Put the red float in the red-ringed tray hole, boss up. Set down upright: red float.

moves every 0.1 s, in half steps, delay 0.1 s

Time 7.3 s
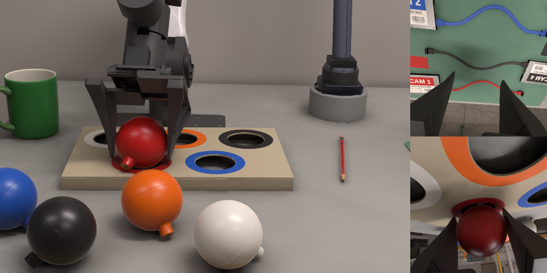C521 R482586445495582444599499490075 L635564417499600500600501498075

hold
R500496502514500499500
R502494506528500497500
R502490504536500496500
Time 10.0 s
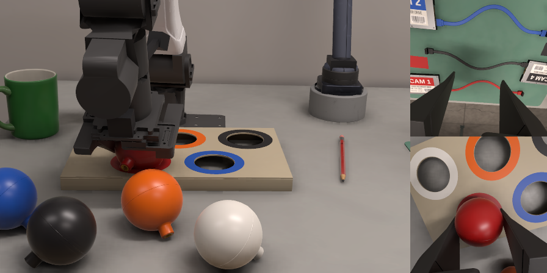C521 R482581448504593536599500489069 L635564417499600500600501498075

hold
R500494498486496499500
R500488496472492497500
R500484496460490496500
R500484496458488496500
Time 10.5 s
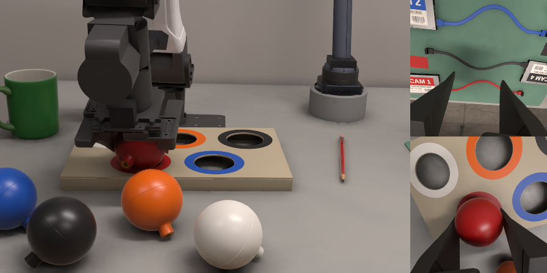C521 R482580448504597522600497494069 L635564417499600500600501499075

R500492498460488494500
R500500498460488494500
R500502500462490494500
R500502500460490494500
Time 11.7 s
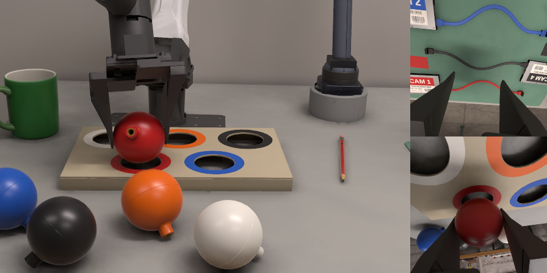C521 R482582446514584448598495520069 L635564417499600500600501498075

R504518500
R502522502492496498500
R502516502498498498500
hold
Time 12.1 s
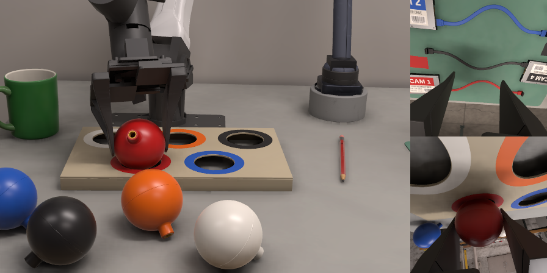C521 R482584445517578440597496523069 L635564417499600500600501498075

hold
R500510508504500498506
hold
hold
hold
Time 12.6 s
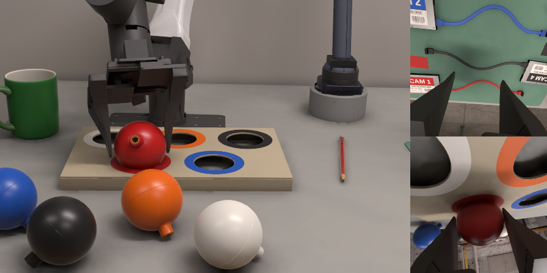C521 R482585445517579441597496523075 L635564417499600500600501498075

R502508506504500500500
R502502506516504503500
R502496508530508504500
R502490504536510504500
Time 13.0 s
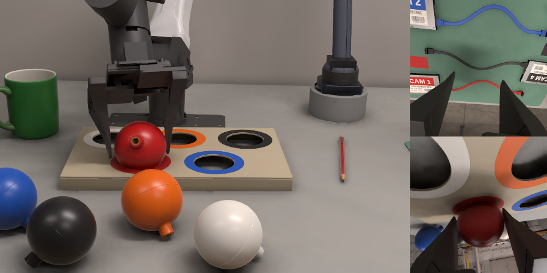C521 R483585447515584449598494520075 L635564417499600500600501498075

R498490498536510506500
R498492498536510506500
R498494500536512506500
R498494502536512506500
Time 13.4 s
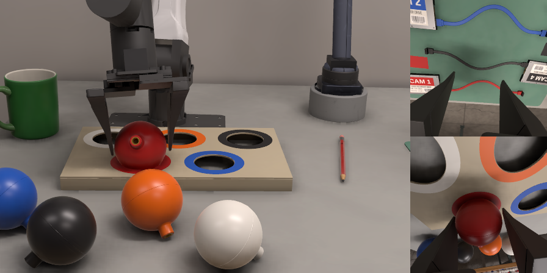C521 R483584447510595470599493512075 L635564417499600500600501498075

R498494500536512506500
R498494500536512506500
R498494500538510506500
R498496502538510506500
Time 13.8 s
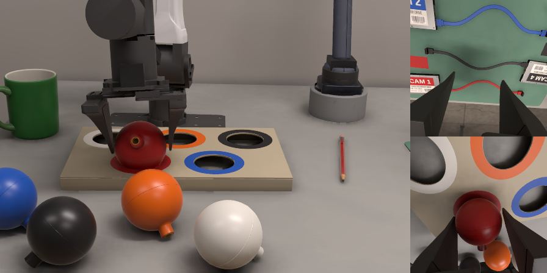C521 R483583448506600494600494503075 L635564417499600500600501498075

R500496500538512506500
R500496502536512506500
R498496500536510506500
R498496500536510506500
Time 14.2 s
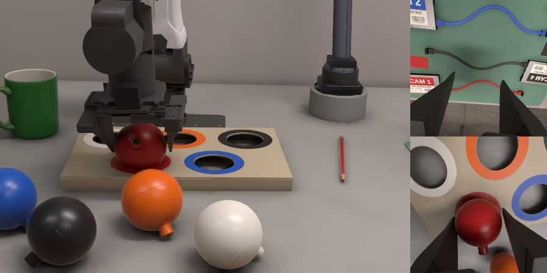C521 R483582449504598518600497494075 L635564417499600500600501498075

R498496500536510506500
R498498500524506505500
hold
hold
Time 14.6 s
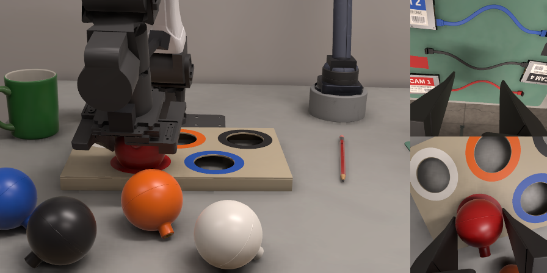C521 R482581449503594533599500490075 L635564417499600500600501498075

R500500498502500502492
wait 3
R498500498502500502497
hold
hold
R498494498488500501500
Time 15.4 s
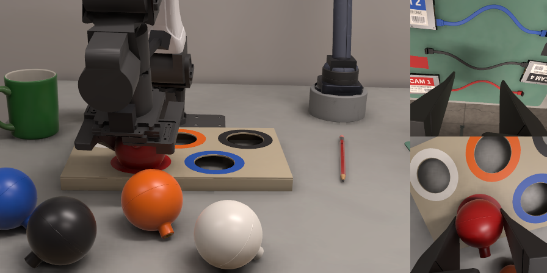C521 R483581449503594533599500490069 L635564417499600500600501498075

R498490496472500503500
R500488496462500504500
R500488498460500504500
R498496498460500504500
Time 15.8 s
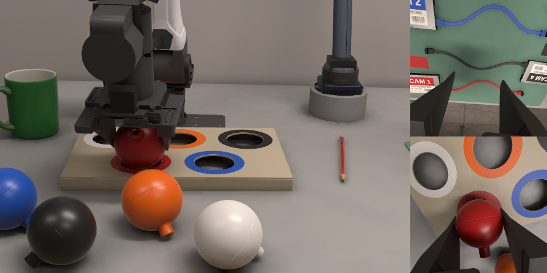C521 R482580448502599513599500489069 L635564417499600500600501498075

R500500500462500504500
R502504500462500504500
R500504498462500504500
R500502498460500504500
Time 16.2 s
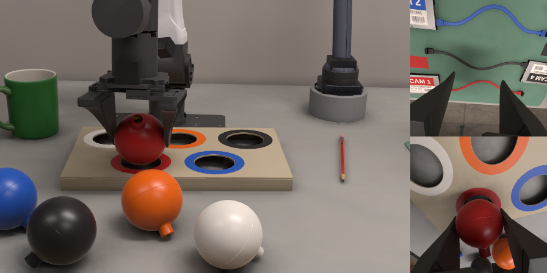C521 R482581447499599487599500490069 L635564417499600500600501498075

R500502498462500504500
R500504498462500504500
R500504494462500502500
R500506496460500504500
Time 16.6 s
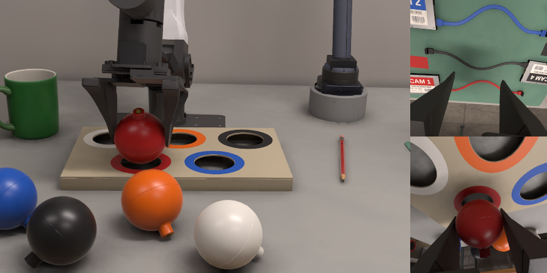C521 R482581446496592462599500490069 L635564417499600500600501498075

R500508496460500504500
R500512498464500502500
R500514498468500502500
R500520502
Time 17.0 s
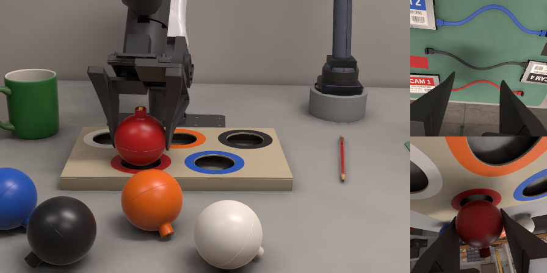C521 R482583445494580440599499490069 L635564417499600500600501498075

R500522504
R500516502500500500500
hold
hold
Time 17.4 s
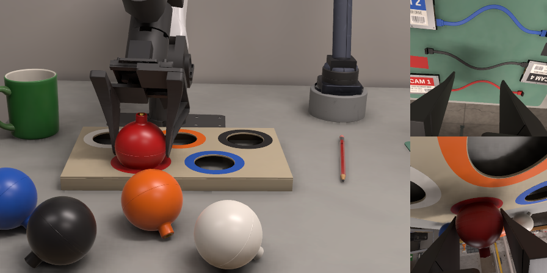C521 R482585445494578437599500490069 L635564417499600500600501498075

R500508506502500500506
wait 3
R500504504
R500484502506500498500
R498460502510500499500
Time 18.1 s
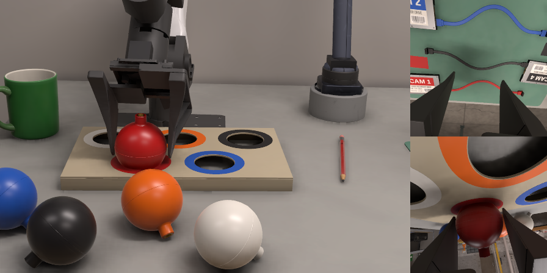C521 R482585446494578438599500490075 L635564417499600500600501498075

R498430502518500499500
R496412502524500497500
R496400502530500498500
R496400502532500498500
